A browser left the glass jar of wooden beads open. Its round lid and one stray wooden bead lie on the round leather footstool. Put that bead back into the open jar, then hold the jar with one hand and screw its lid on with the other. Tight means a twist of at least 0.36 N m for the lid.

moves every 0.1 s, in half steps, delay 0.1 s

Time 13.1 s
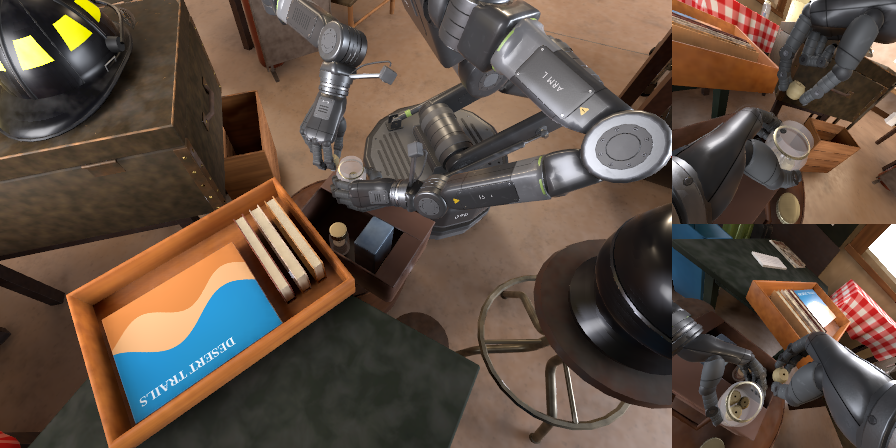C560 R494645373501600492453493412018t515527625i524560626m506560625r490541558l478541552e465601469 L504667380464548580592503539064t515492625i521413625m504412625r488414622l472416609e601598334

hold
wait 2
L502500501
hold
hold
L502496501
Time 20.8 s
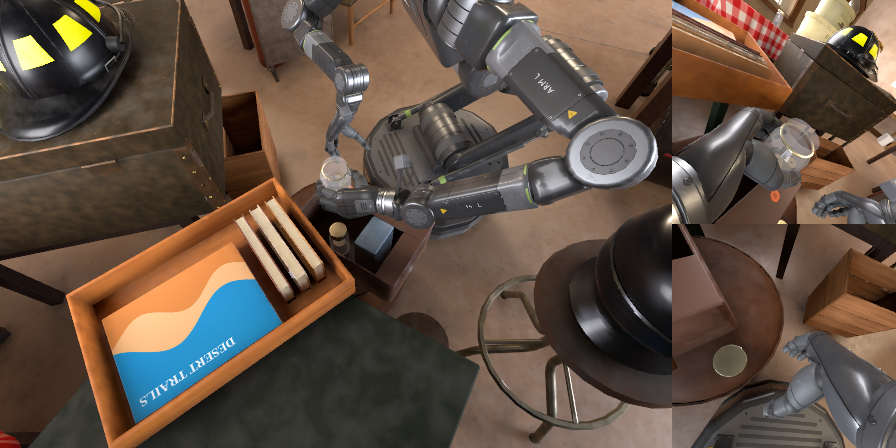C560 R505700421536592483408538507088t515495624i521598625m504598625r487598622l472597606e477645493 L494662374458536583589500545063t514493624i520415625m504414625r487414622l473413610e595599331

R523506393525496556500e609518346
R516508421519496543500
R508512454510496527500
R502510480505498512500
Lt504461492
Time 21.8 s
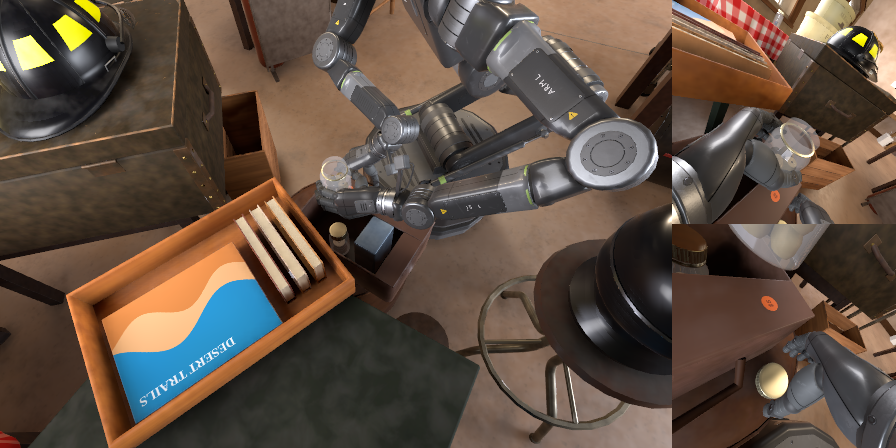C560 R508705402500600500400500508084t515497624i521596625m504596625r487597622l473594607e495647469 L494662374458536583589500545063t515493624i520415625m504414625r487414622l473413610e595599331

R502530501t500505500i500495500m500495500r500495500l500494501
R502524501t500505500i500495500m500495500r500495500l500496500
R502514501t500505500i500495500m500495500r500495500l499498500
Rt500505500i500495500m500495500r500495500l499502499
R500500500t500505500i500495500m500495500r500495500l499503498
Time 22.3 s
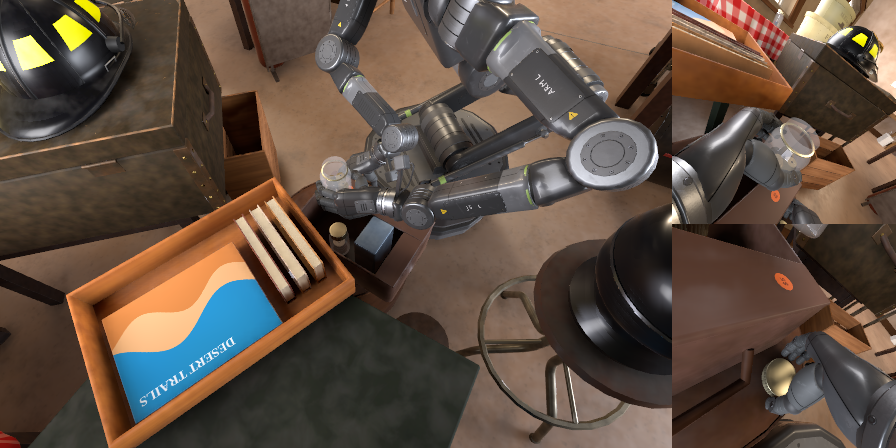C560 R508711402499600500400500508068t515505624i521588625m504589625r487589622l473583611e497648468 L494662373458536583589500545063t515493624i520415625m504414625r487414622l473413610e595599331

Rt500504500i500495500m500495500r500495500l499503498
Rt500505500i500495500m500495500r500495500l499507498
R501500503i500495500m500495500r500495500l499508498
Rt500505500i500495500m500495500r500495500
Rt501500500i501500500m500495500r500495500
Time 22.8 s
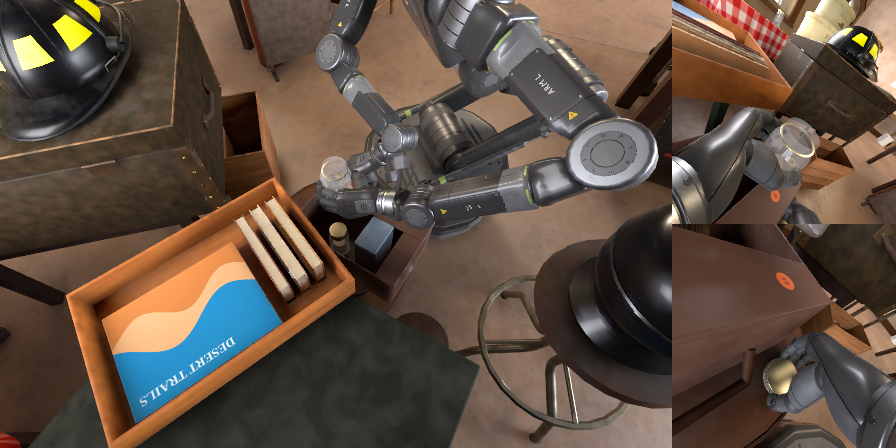C560 R508711402500600499400500508058t515509624i521581625m504583625r487581622l473588610e497648468 L494662373458536583589500545063t515493624i520415625m504414625r487414622l473413610e595599331

Ri500501500m500495500r500495500
Rt500506500i500497500m500499500r500498500
Rt501522498i499489499m500496500l500499500
Rt502535493i499482497m500492498 Lt502461492
Rt503538491i499480496m500490498l500498501
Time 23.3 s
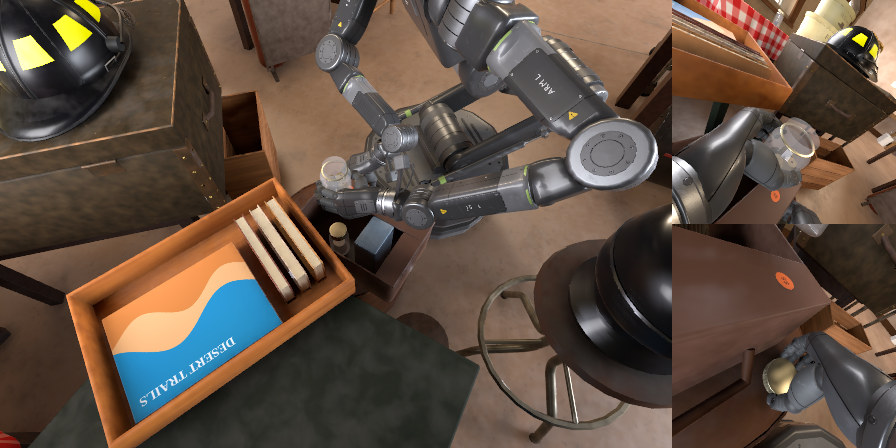C560 R508711402500600499400500508054t515512624i521580626m504581625r487576622l472589609e496648468 L494662374458536583589500545063t515493624i520415625m504414625r487414622l473413610e595599331

Rt503537490i500478495m501487497r500499500l500497501
R498492503502496501500i500477495r500498500l500498501
R496484507502492501500m501486497
R489466515500484500500l500501500
R484454523500476500500r500495499
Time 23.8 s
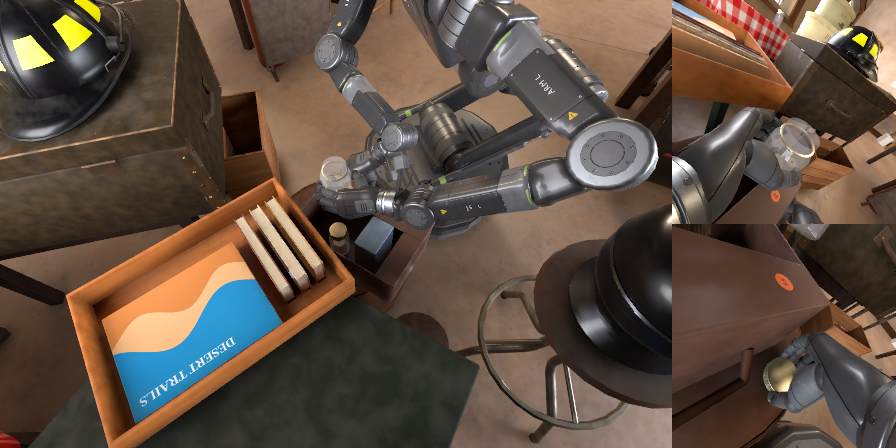C560 R507709403499600500400499504053t515513624i522580625m504582625r487575622l472587610e493647470 L494662373458536583589500545063t515493624i520415625m504414625r487414622l473413610e595599331

R476442533500470500500e436478542
R472438539500466500500e435478552
R468434544500464500500e434476561
R467434545500464500500e438474563
R466434547500466500500e439470564
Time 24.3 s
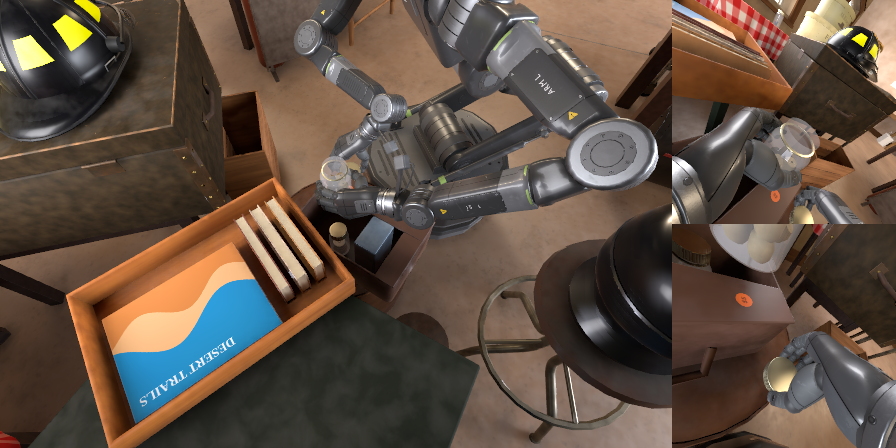C560 R501695411499600500403499477053t516513624i522580625m504581625r487573621l472588610e477641482 L494662374458536583589500545063t515493624i520415625m504414625r487414622l473413610e595599331

R466436547500466500500e432448557
R466438547500464500500t501537490l500501500e423416548
R466438547500464500500e422394547 L501496503
R466438547501464498500e434398557 L501498514500502500500t501461492i500522497
R466436550501466498500 L502498532500508500500
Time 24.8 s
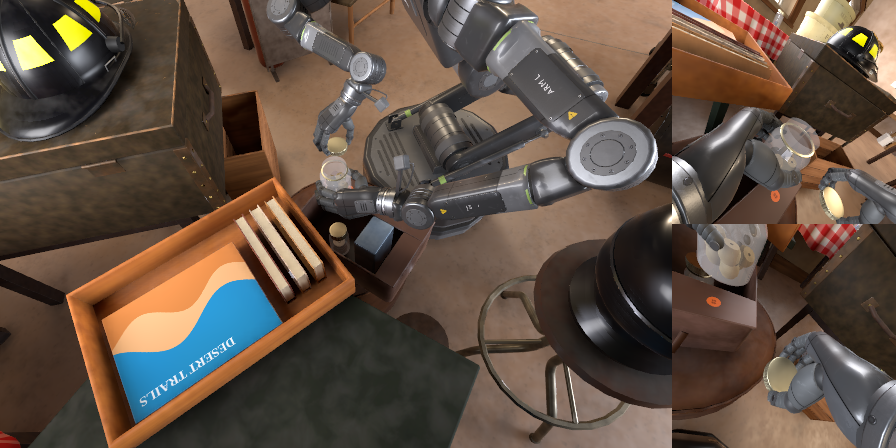C560 R492680422499600499414499449053t515513624i522580625m504581625r487573621l472588610e460622496 L494662374458536583589500545063t515493624i520415625m504414625r487414622l473413610e595599331

R467436548500464500500 L504498560500514500500
R468436546500464500500 L504498584500520500500
R472436544500462500500 L505498595498522499500
R474434540501462498500 L505500598498522499500
R481434537500460500500e495438588 L507502604500522500500e484558507
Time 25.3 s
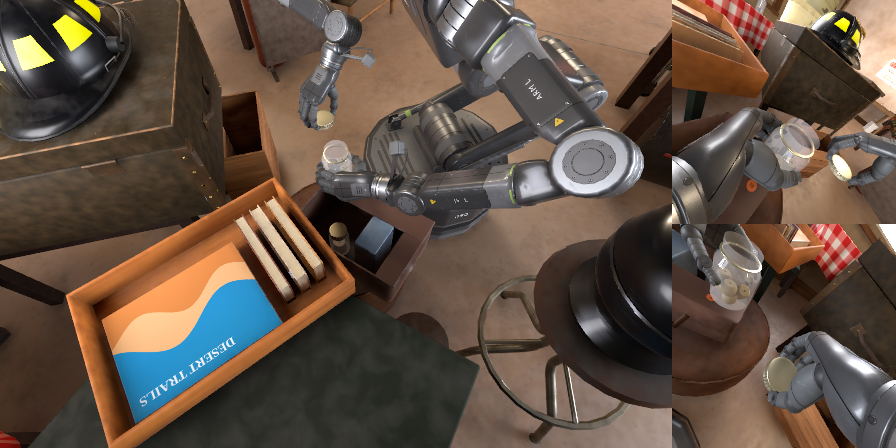C560 R484665433500600500433500425053t515513624i522580625m504581625r487573621l472588610e453603517 L495663391470536588595500532063t515493624i521415625m504414625r487414622l473413610e588603328

R488430532500458500500e503440583 L506504612500522500500
R509436517500458500500 L504512620499518502500
R528442496500458500500 L501518626497514501500
R551464476500464500500 L501528614
R561484464500472500500 L497532593498498499500
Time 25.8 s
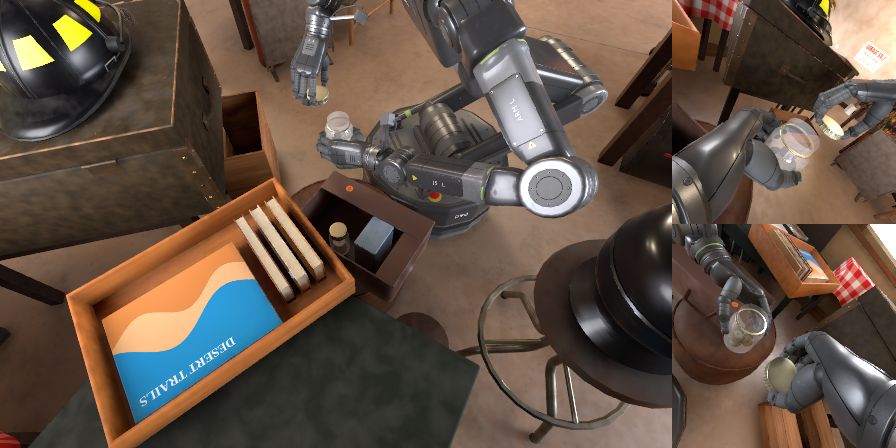C560 R485651437500600500463500407053t515513624i522580625m504581625r487573621l472588610e452591525 L496666419483536592598500518063t515493624i521415625m504414625r487414622l473413610e586627336

R555508465501480498500 L497530565500494500500
R538524474500484500500 L498522543500494500500
R521528487500490500500 L499512522
R512524495
R505512499 L501498503
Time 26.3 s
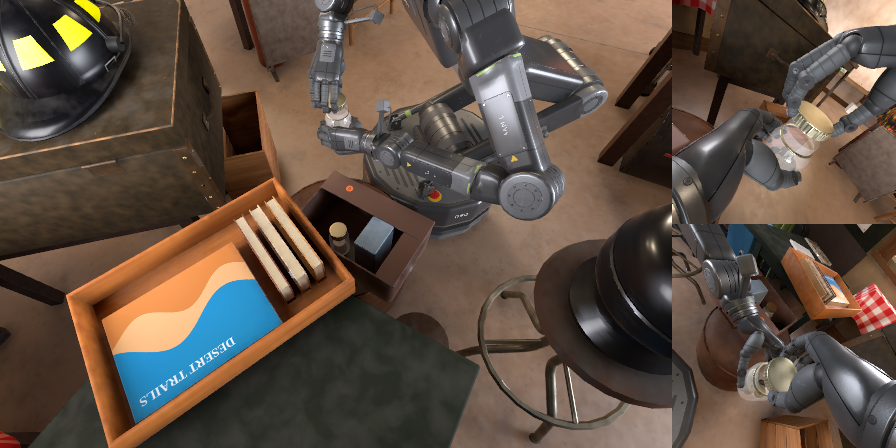C560 R495654430500600501477501403053t515513624i522580625m504581625r487573621l472588610e452595515 L495672431481536591598500521063t515493624i521415625m504414625r487414622l473413610e589640346

R502504501
hold
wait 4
L502498501
Lt503461492m500512498r501506499
hold
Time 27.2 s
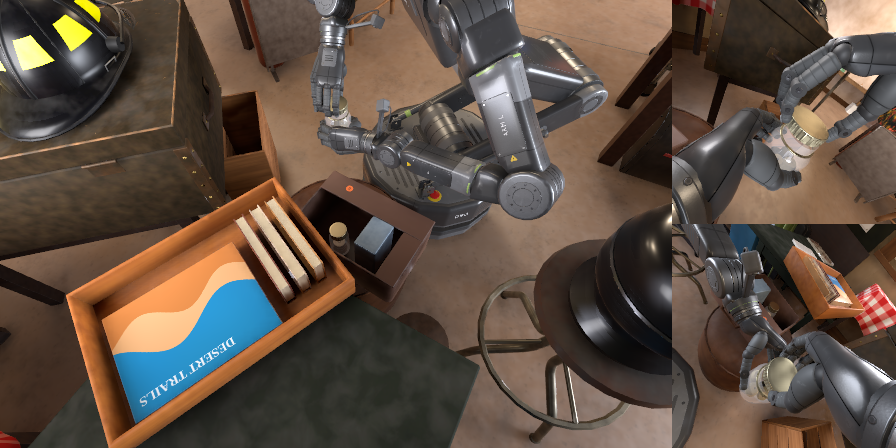C560 R495655430500600501477501403053t515513624i522580625m504581625r487573621l472588610e452595515 L495672431481536591598500521063t515493624i521415625m504414625r487414622l473413610e589640346

hold
R501498503
R503500506497500501500t501537490i498477495r502497500
R506502510496500500500
R506504510
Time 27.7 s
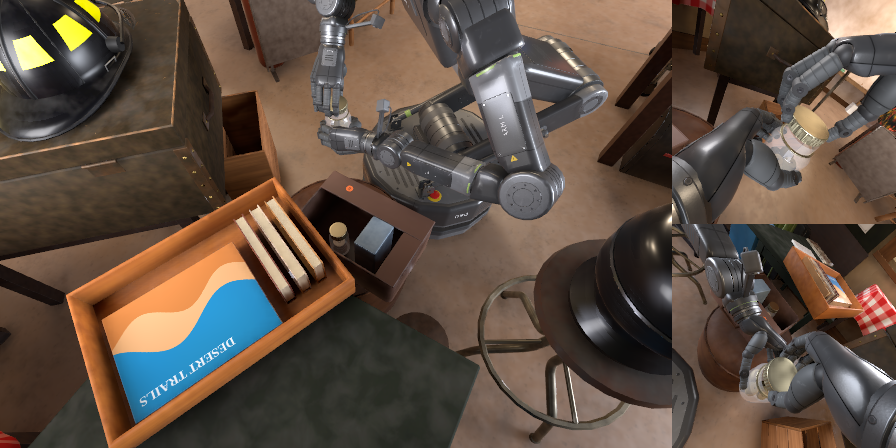C560 R496655431500600499477499403053t515513624i521580625m504581625r488574622l472588610e452596517 L495672431481536591598500521063t515493624i521415625m503414625r488415621l473413610e589640346

R504506505498494499500
R501504503500480500500
R501502503500466500500
R501500503499458502500
R501502503500456500500
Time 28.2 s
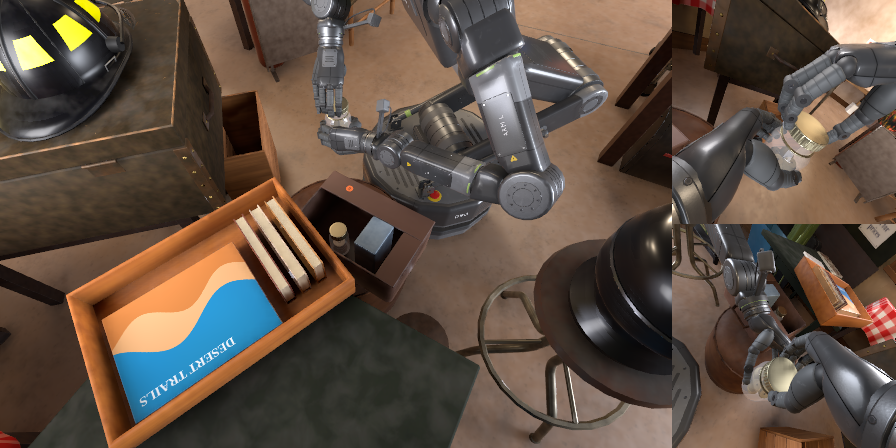C560 R496657432500600499496499400053t515513624i521580625m504581625r488574622l472588610e452594520 L495672431481536591598500521063t515493624i521415625m503414625r488415621l473413610e589640346

R501502503500456500500
R498500503500456500500
R500500504500456500500
R499500502500460500500
hold
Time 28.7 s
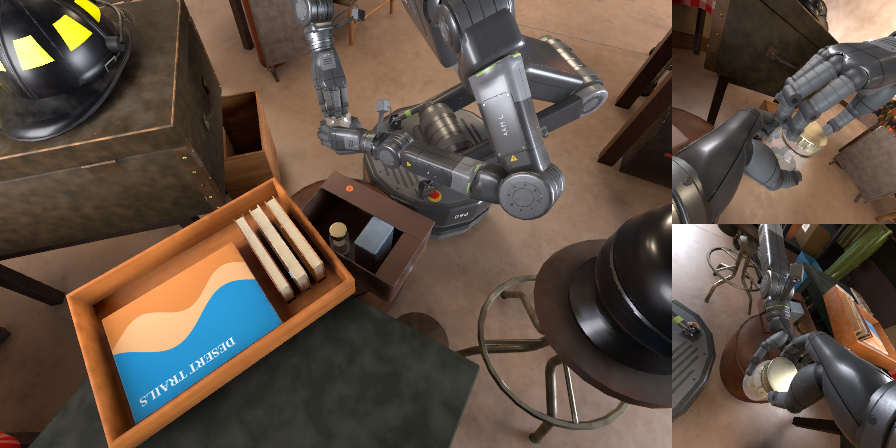C560 R496658432501600500532499405053t515513624i521580625m504581625r488574622l472588610e452583520 L495672431481536591598500521063t515493624i521415625m503414625r488415621l473413610e589640346

hold
hold
hold
R502502501
R502504501
R503506502500526500500
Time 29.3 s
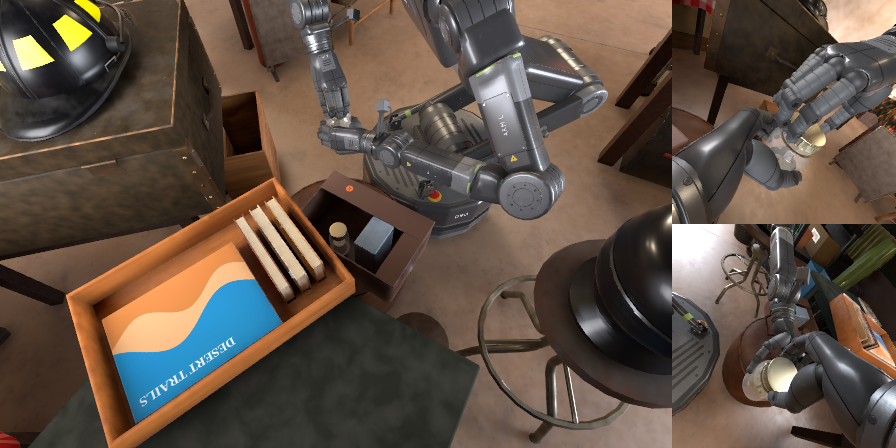C560 R496658432501600499535499406053t515513624i521580625m504581625r488574622l472588610e452582519 L495672431481536591598500521063t515493624i521415625m503414625r488415621l473413610e589640346

R503504502500562500500
R502504501500592500500
R499502497500604500500
R498500496500608500500
R498500496500606500500
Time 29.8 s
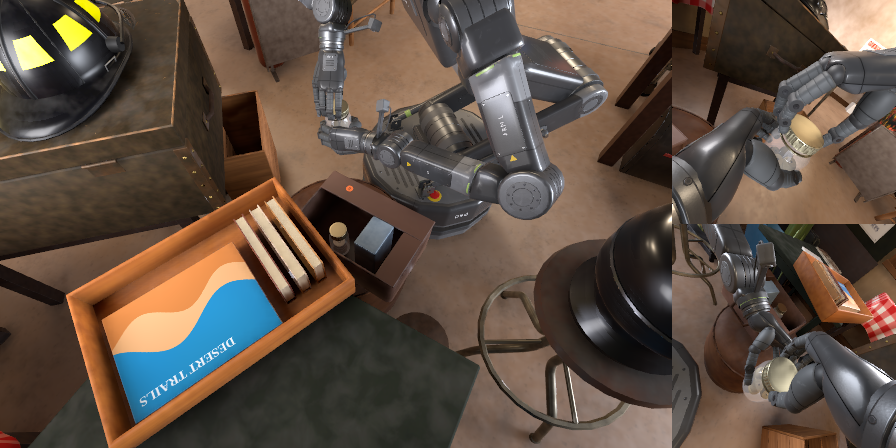C560 R496659431501600499468499405053t514513624i521580625m504581625r488574622l472588610e452602516 L495673431481537591598500520063t515493624i520415625m503414625r488415621l473413610e589640346

R499500497500606500500
R498500499500606500500
R498500499500606500500
R498500499500606500500
R498502499502604501500
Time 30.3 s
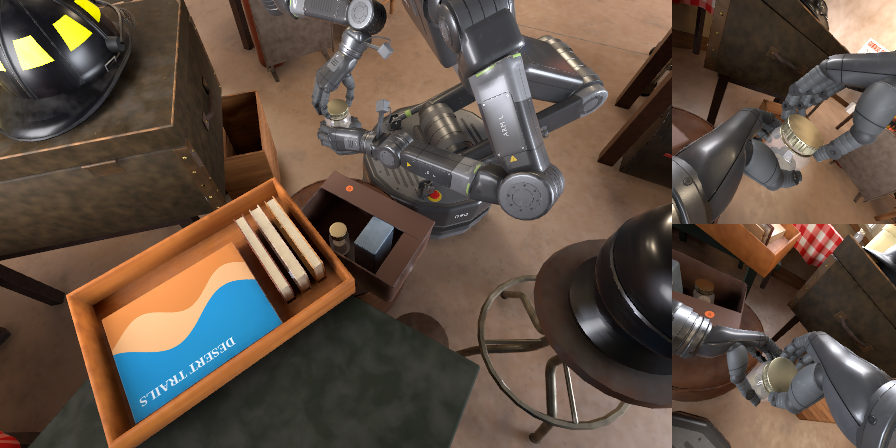C560 R495659430501600498407500464053t514513624i521580625m504581625r488574622l472588610e459616491 L495673431481537591598500520063t515493624i520415625m503414625r488415621l473413610e588640346

R496500500502604501500
R495498501502606501500
R495498504501606498500t504538490i499478496r500496499
R495498504501604498500 L501496503
R495500504500604500500
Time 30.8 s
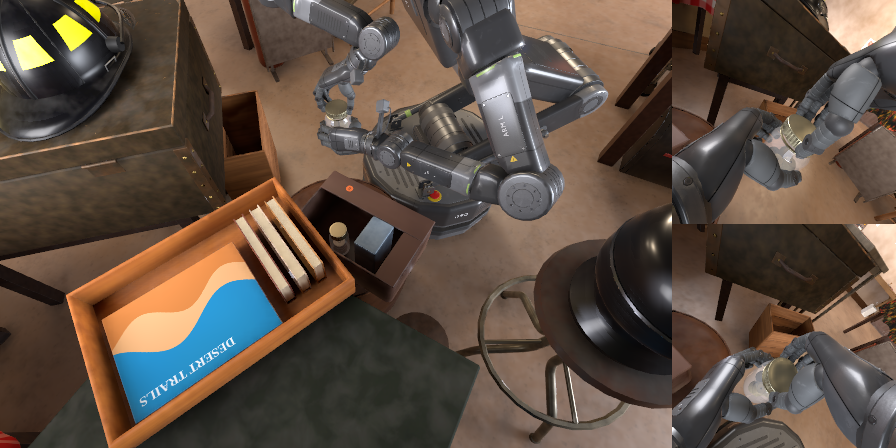C560 R494659431500600499412500547053t513513624i521579625m504581625r488574622l472588610e463597471 L495672431481536591598500520063t515492624i520415625m503414625r487415621l473413610e588640346

R496500502500606500500
R498500503500604500500t505538490
R497498505498604499500
R499498506498606499500
R499500506498606499500
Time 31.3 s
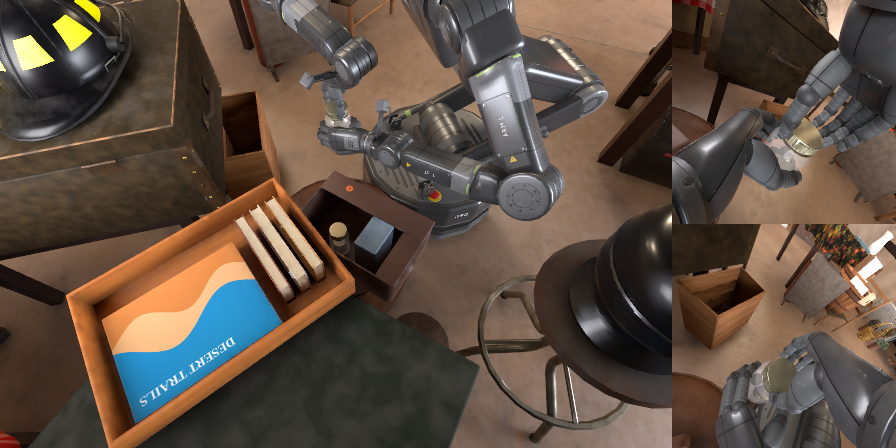C560 R494659431499600499479501598053t514513624i521579625m504581625r488574622l472588610e464600471 L495672431481536591598500520063t515492624i520414625m503414625r488415621l473413610e588640346

R500502504499606497500
R500500504498604499500 Lt501462492m501513498r500506500
R500498504500590500500
R500498504500574500500t506538490
R500500504500560500500
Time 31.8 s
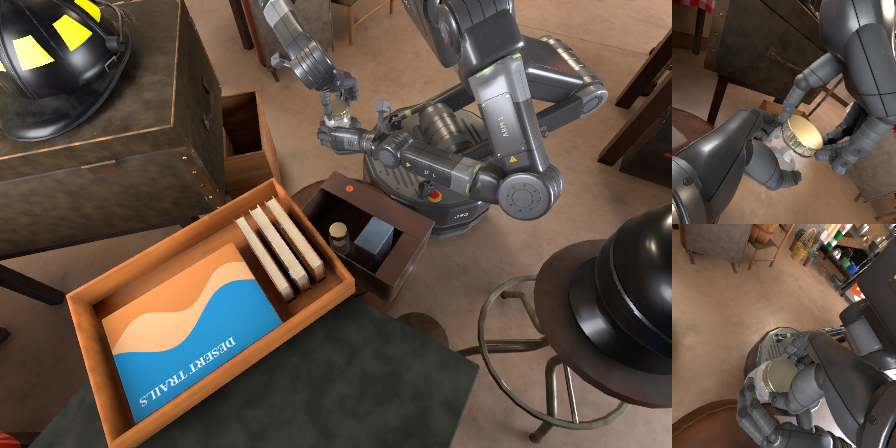C560 R494659432500600500553500585053t514513624i521580625m504581625r488574622l472588610e460606480 L495672431481537591598500520063t514492624i520414625m503414625r487414621l473413610e588640346

R498500503498556499500
R499500502498554499500
R499500502500554500500
R501500503499552502500
R500498504499552502500
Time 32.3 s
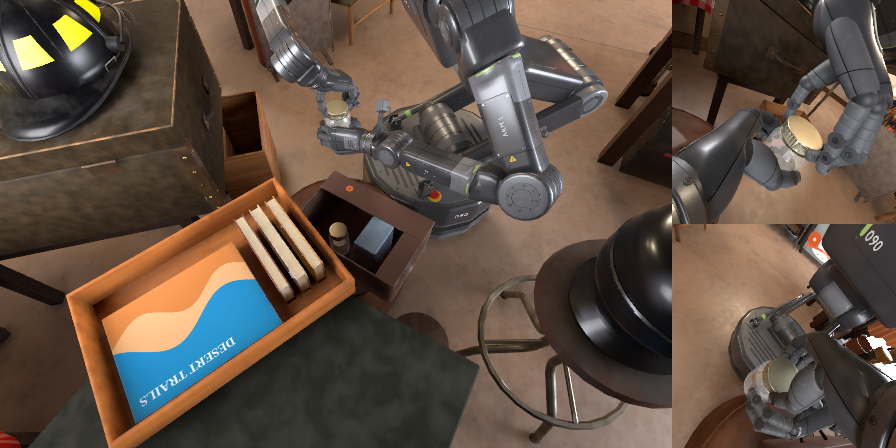C560 R494660432500600500584500554053t513513624i522580625m504582625r488574622l472588610e457608489 L495672431481537591598500520063t513492624i520414625m503414625r487414622l473413610e588640346

R501498503499546502500
R499500502500534500500 Lt505462493r500506500
R502498501500498500500t511538490 L502498501500500500500
hold
Rt513538490i497478496
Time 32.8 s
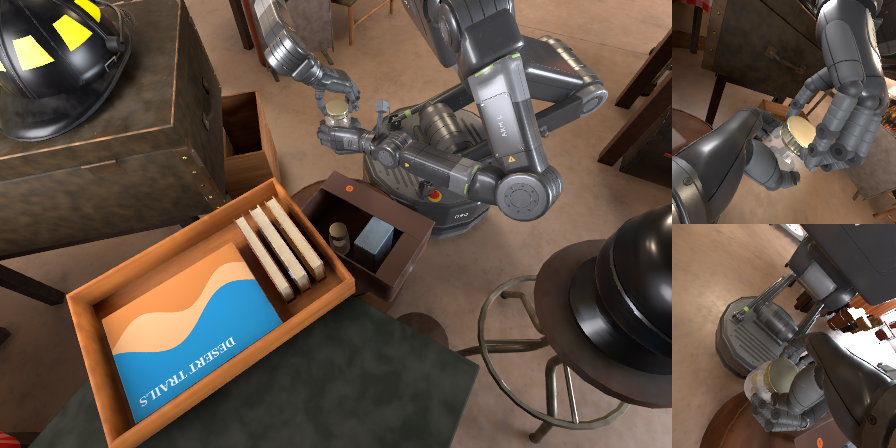C560 R495660433500600500591500542053t513513624i522579625m505582625r488574622l472588610e456609492 L495672431483536592598500519063t513492624i521415625m503414626r487413622l473413610e587639344

hold
hold
Rt508532493i498481497m500488498 L500496500
R499498502t504514498i499492499m500495499r500498500 Lt506462492
Rt500499500i500501500m500501500r500501500
hold
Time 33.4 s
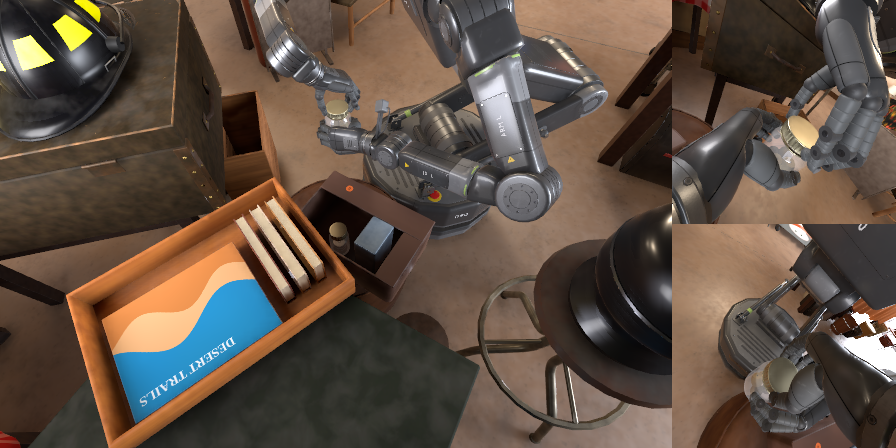C560 R495660433500600500590500543054t513512624i521580626m504582625r487574622l472588610e456609492 L495672431483537591598500519063t514492624i521415625m503414626r487414622l473413610e587639344

Rt501499500i500502500m500502500r500502500l500502499
Rt501499500i500502500m500502500r500503500l500503499
Rt502497500i500504500m500504500r500505500l500506498
Rt502491500i500509500m500509500r500513500l499510496
Rt502493500i500506500m500506500
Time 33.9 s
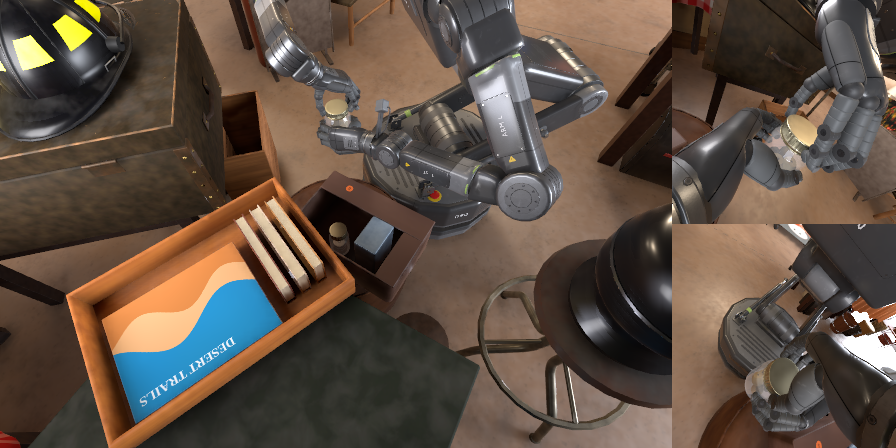C560 R494660433500600500591500541063t513507624i521585626m504586625r487580622l472592608e456609493 L495672431482536591598500520063t517492624i521414625m503415625r487415622l473413610e588639345

Rt501497500m500502500
Rt501501500m500498500l500502499 Lt501462492r500505499
Rt500502500l500501500
Rl500501500
Rl500499500
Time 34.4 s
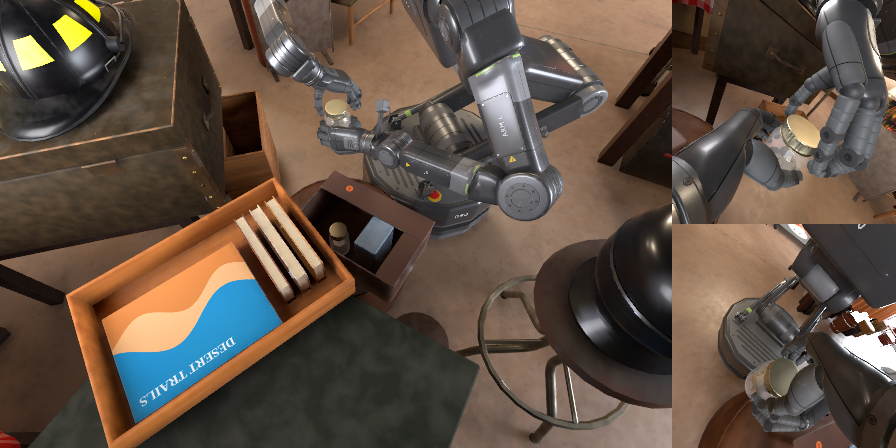C560 R495660433500600500591500541071t515503624i521589626m504589625r487589622l473594607e456609493 L495672431482536591598500520063t516493624i520415625m503415625r487415621l473413610e588639345

Rl500497501
hold
R502496501
R502490501 Lt500462492r501506500
R502480501
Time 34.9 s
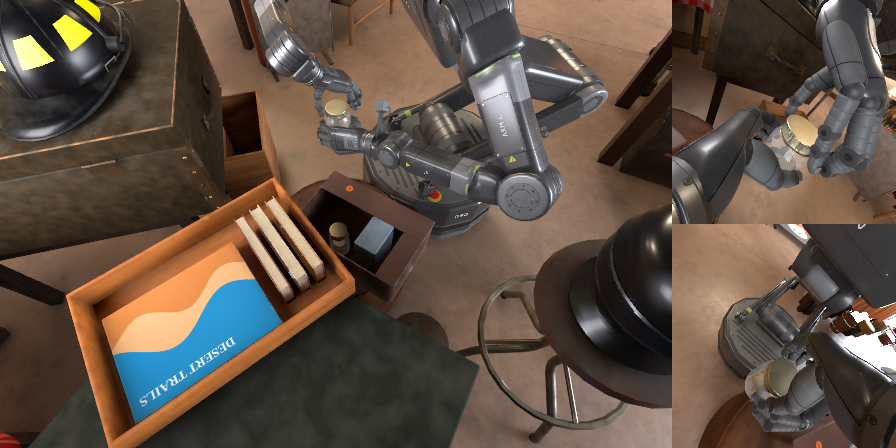C560 R495659433500600500591500541071t515504624i521589626m504589625r487589622l473589609e456609493 L495672431482536591598500520063t516493624i520415625m503415625r487415621l473413610e588639345

R501466503
R502452504
R502442504
R504438505
R507436508500502500500
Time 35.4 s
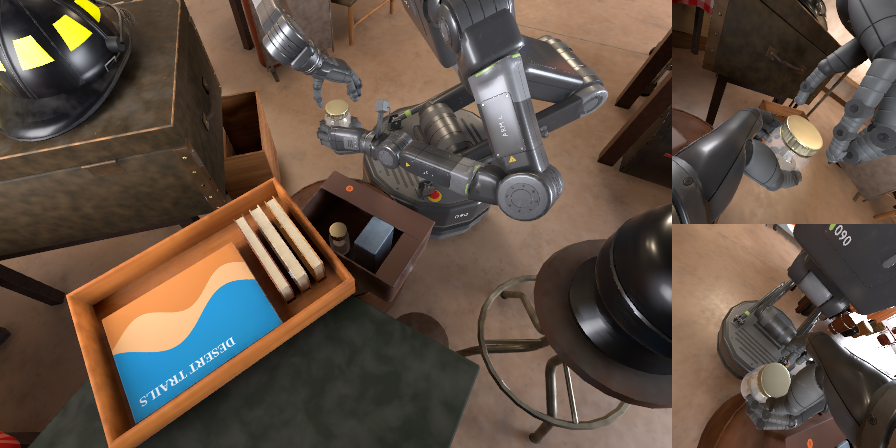C560 R495650433500600500591500541071t515504624i521589626m504589625r487589622l473589609e455603493 L495672431482536591598500520063t515493624i520415625m503415625r487415622l473413610e588639345

R508434510500504500500 L502498501500498500500
R506434510500506500500 L506496497500496500500
R500436512500506500500 L515492486500490500500
R497440512500506500500 L530488469499482502500
R496446511500506500500e494454515 L546486453499476502500
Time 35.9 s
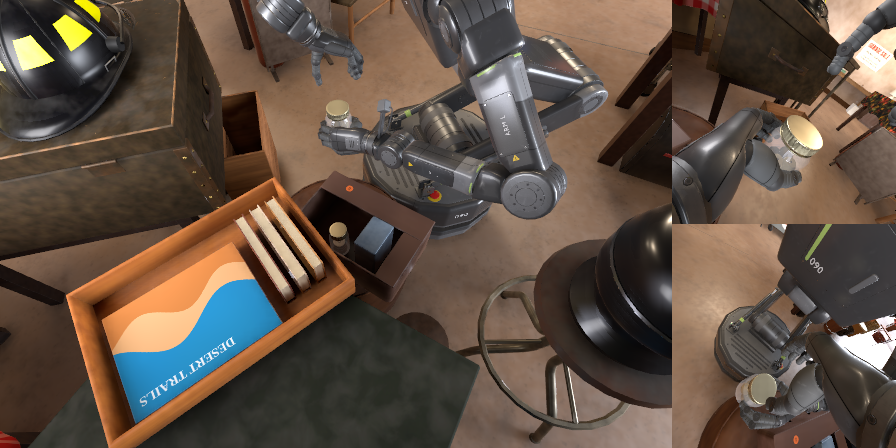C560 R496634435500600500592500538071t515504624i521589626m504589625r487589622l473589609e454595495 L497671429478536590597500524063t515493624i521415625m503415625r487415622l473413610e595638348

R497454510500506500500e496446514 L561480436500470500500
R498462508500506500500 L570478423500468500500
R499474506 L581474413500464500500
R497484505 L587474407499464502500
L589474404499464502500
